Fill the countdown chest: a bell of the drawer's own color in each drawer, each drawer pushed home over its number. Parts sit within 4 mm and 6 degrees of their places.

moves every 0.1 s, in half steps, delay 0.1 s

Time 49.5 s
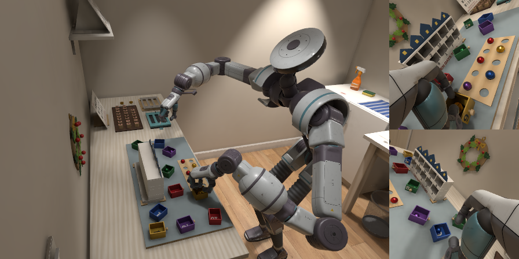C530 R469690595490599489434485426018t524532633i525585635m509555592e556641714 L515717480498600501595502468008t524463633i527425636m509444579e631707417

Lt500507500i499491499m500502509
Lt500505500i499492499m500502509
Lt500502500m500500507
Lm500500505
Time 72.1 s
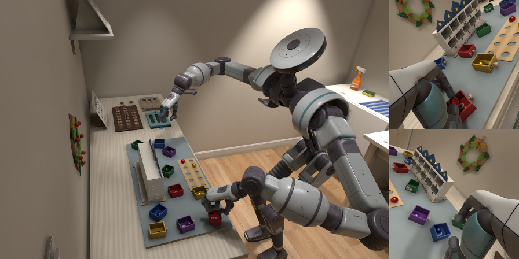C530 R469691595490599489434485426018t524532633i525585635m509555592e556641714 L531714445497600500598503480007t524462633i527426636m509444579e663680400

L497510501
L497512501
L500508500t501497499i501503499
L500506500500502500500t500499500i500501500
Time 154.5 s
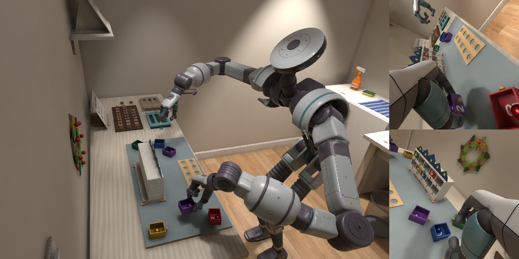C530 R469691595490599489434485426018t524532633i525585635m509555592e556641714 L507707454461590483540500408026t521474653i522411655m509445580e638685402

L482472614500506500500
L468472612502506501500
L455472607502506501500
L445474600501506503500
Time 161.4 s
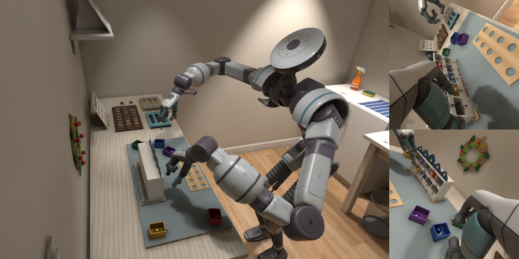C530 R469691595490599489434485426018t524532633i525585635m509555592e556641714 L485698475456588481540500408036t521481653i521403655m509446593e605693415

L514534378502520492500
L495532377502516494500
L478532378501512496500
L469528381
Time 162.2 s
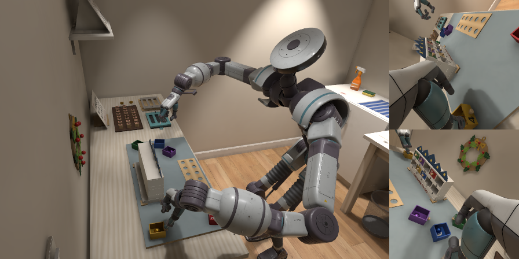C530 R469691595490599489434485426018t524532633i525585635m509555592e556641714 L481709433458590490524500403036t521481653i521403655m509446593e612687409

L494508486
L496502494
L499500497
hold
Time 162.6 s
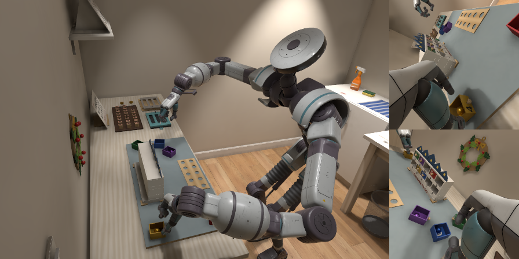C530 R469690595490599489434485426018t524532633i525585635m509555592e556641714 L479711428459590489524500403036t521481653i521403655m509446593e611687409

hold
L500514500500498500500
L500528500
L501540503500498500500
L501536503500498500500t500499500i500502500e510508501
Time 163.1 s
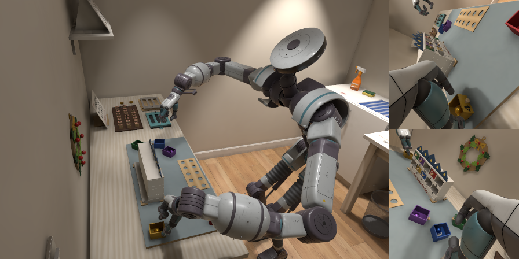C530 R469691595490599489434485426018t524532633i525585635m509555592e556641714 L479714427459590489525500403036t521481653i521403655m509446593e611688410

L500524500t500495500i500505500
L501510498
Li501505500
Lt500496500i501505500
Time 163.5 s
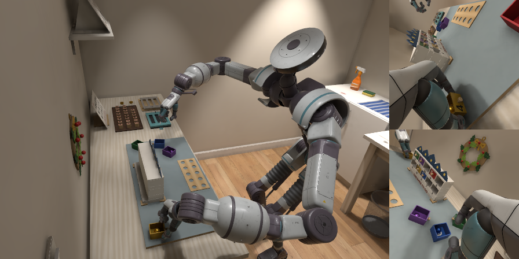C530 R469691595490599489434485426018t524532633i525585635m509555592e556641714 L479719427459590488526499403031t521478653i522407655m509446593e613689410

Li501505500
Lt500495499i500505499m500500499
Lt501488498i501512498m500500496
Lt502482496i502517496
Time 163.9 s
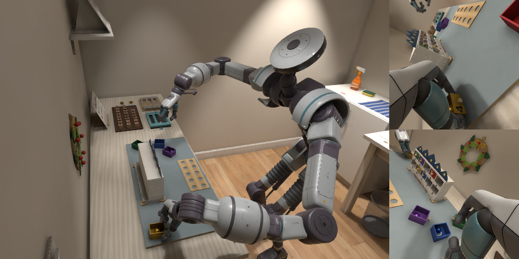C530 R469691595490599489434485426018t524532633i525585635m509555592e556641714 L479719428459590489526500403028t521476653i522409655m509446592e613689410

Lm500500496
Lt502481497i503518496m500500496
Lt501482497m500500496
L499494502m500500496
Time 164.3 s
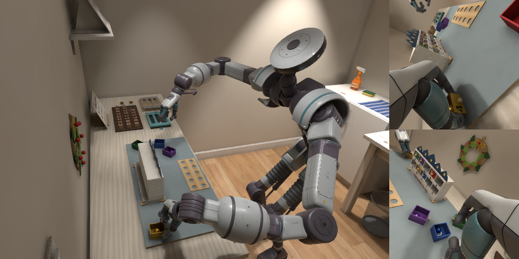C530 R469691595490599489434485426018t524532633i525585635m509555592e556641714 L479719427459590489526500403026t522474653i522411654m509446587e613689410

L501486503m500500496
L507470511
L516456522m500500496
L530444543500498500500
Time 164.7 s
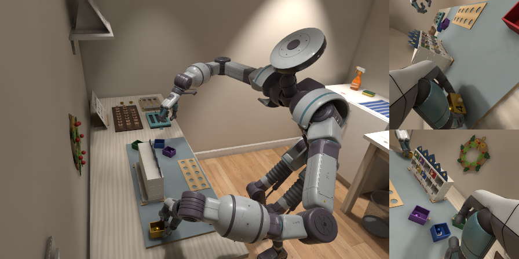C530 R469691595490599489434485426018t524532633i525585635m509555592e556641714 L480716428459590488526500403026t522474653i523411654m509446582e613689410

L544442565
L557448583500498500500m500499498
L562456594502498501500
L561466599502498501500
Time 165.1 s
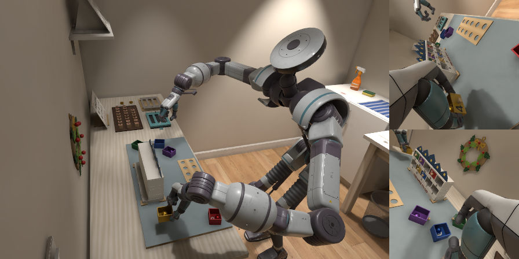C530 R469691595490599489434485426018t524532633i525585635m509555592e556641714 L488705440459590487527499404026t522474653i523411654m509445579e618686407

L551474603502498501500
L536488604502496501500
L518502600e486514510
L497516594502498501500
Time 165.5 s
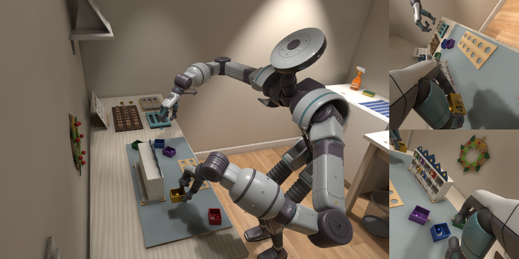C530 R469690595490599489434485426018t524532633i525585635m509555592e556641714 L498700460458590486530499405026t522474653i523411654m509445578e623687406

L476528587500498500500
L465534577500496500500
L459532562
L462522540
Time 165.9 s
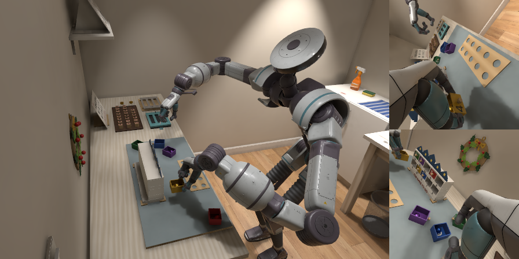C530 R469691595490599489434485426018t524532633i525585635m509555592e556641714 L495705478459590485532499405026t522474653i523411654m509445578e614693411

L469510519
L480504504t503482496
L490500499
L496502499
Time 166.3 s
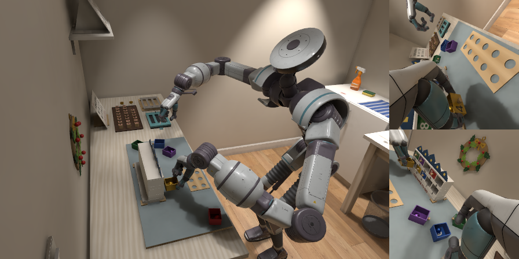C530 R469691595490599489434485426018t524532633i525585635m509555592e556641714 L488708483459590485533499405026t522474653i523411654m509445578e607695416

hold
hold
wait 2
L497498497
L493500496499500502500
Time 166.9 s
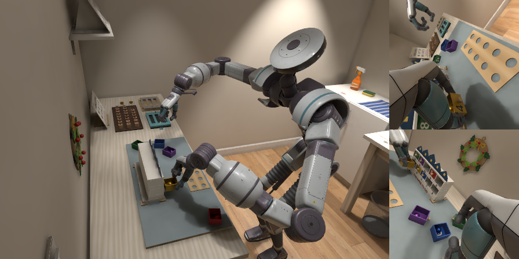C530 R469691595490599489434485426018t524532633i525585635m509555592e556641714 L488708483459590485533500405026t523474653i523411654m509445578e607696416

L491500495
L490500497t500482497
L489498496
L489500496
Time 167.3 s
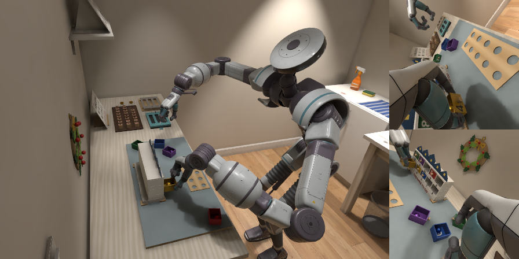C530 R469691595490599489434485426018t524532633i525585635m509555592e556641714 L486708482458590485532500405026t523474653i523411654m509445578e607696416

L489502496
L489500496
L489498496
L489498496
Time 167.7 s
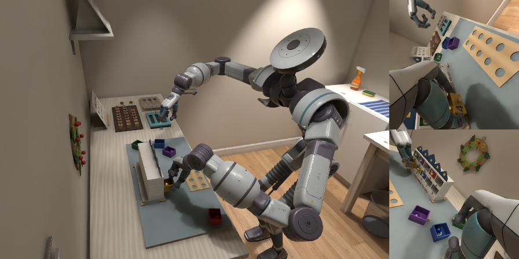C530 R469691595490599489434485426018t524532633i525585635m509555592e556641714 L484708481458590485533500405026t522474653i523411654m509445578e605695417

L489500496
L489500496
L490500497
L490500497
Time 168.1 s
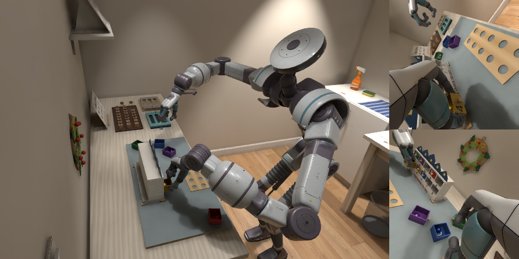C530 R469691595490599489434485426018t524532633i525585635m509555592e556641714 L481708480458590485532500405026t522474653i523411654m509445578e603695417

L489500496
L489500496
L489500496
L490500497
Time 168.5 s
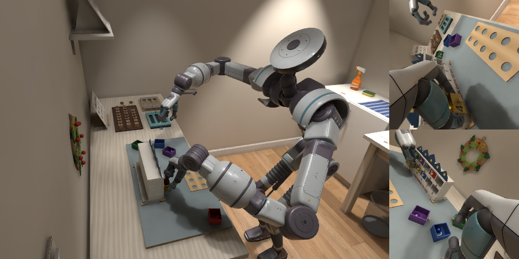C530 R469691595490599489434485426018t524532633i525585635m509555592e556641714 L479708480458590485532500405026t522474653i523411654m509445578e602695418

hold
hold
hold
L499500497t501491499i501509499
Lt499500500i500501500
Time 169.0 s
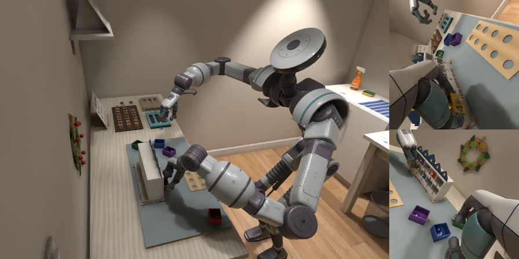C530 R469691595490599489434485426018t524532633i525585635m509555592e556641714 L478708479458590485532500405026t522474653i523411654m509445578e601695418

Lt500501500i500499500
hold
Lt500501500i500500499
Li500499500
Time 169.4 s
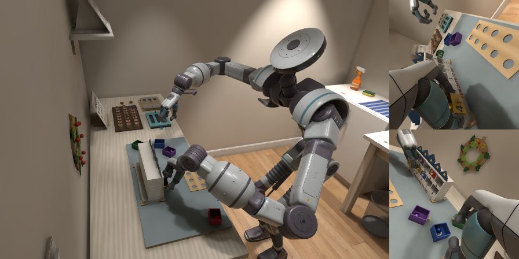C530 R469691595490599489434485426018t524532633i525585635m509555592e556641714 L478708479458590485532500405030t522476653i522408655m509445578e601695418

L508500502t501505500i500496500m500500501
L519500506t500505500i499494500m500501507
L530500505500498500500t500504500i499496500m500502509
L537500503499496502500t499501500m500502509
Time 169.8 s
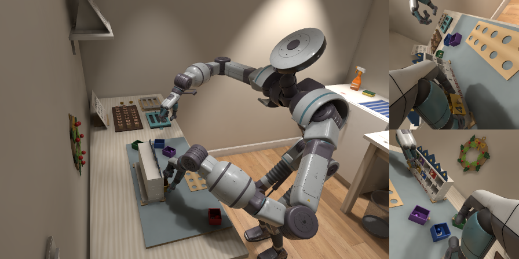C530 R469691595490599489434485426018t524532633i525585635m509555592e556641714 L479708480458590485533500405035t522480653i522405654m509445580e602695418

L540500498499492504500m500500507
L540502494499490504500m500499505
L535504482499486504500m500499504
L527504475498484506500
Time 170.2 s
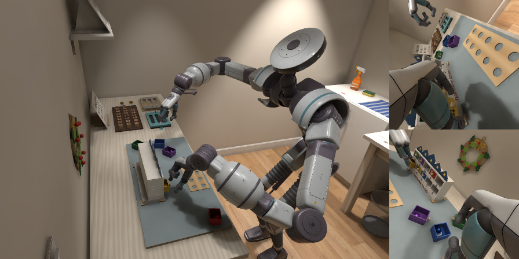C530 R469691595490599489434485426018t524532633i525585635m509555592e556641714 L487708479457589482537500407036t521481653i521403654m509446590e610696415

L519504474498484506500
L509502480498488506500
L495502484
L483500488
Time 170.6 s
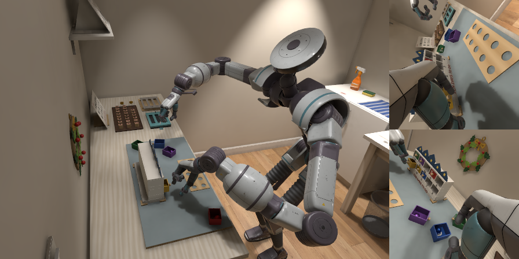C530 R469690595490599489434485426018t524532633i525585635m509555592e556641714 L491708475456587477546500411036t521481653i521403654m509446593e617696413

L470500490500498500500
L464500488
L468500490
L477500493
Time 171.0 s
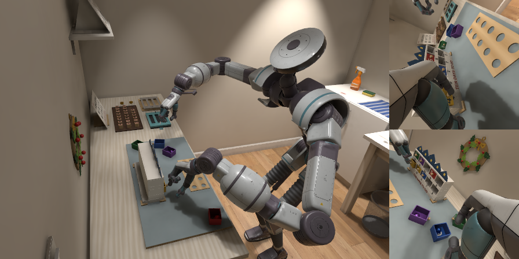C530 R469691595490599489434485426018t524532633i525585635m509555592e556641714 L486708472456586476548500412036t521481653i521403654m509446593e614696414

L489500496
hold
hold
L511496499500496500500
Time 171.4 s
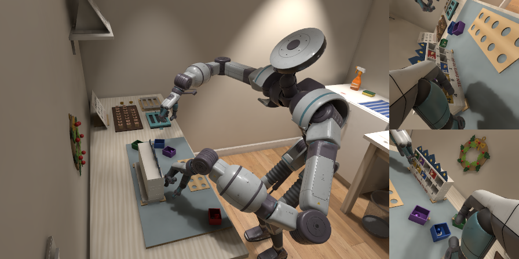C530 R469691595490599489434485426018t524532633i525585635m509555592e556641714 L483708471456586476548500412036t521481653i522403654m509446593e612696414

L524492497500490500500
L545484491501476498500
L562480482501462498500
L578476473503448497500
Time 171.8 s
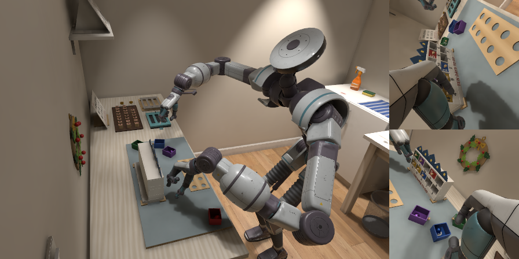C530 R469691595490599489434485426018t524532633i525585635m509555592e556641714 L487707470458587473554500416036t521481653i521403654m509446593e615696413

L587476465503438497500
L593484460503434497500
L593498458503432497500
L593514458503430497500
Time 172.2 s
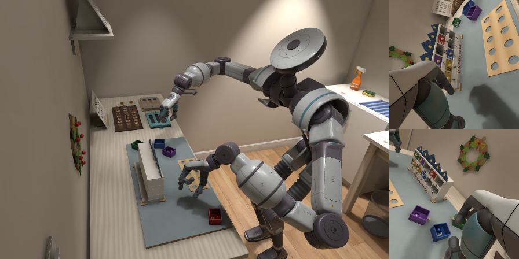C530 R469691595490599489434485426018t524532633i525585635m509555592e556641714 L505703463473588461583501443036t521481653i521403654m509446593e626695410

L589528459504432495500
L580534461503440497500
L567534467503450497500
L547526477501464498500
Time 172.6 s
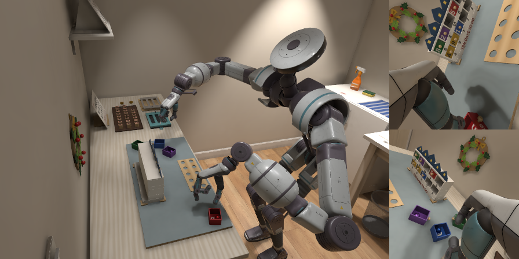C530 R469691595490599489434485426018t524532633i525585635m509555592e556641714 L523707455493590457599501485036t521481653i521403654m509446593e637698410

L527520488501478498500
L510512495
L505508497499496497500
hold
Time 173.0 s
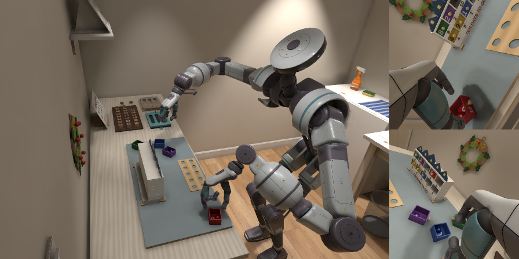C530 R469691595490599489434485426018t524532633i525585635m509555592e556641714 L531711452501590457600501503036t521481653i521403654m509446593e642700410

hold
hold
L510500495506500500500
L523500486513500500500
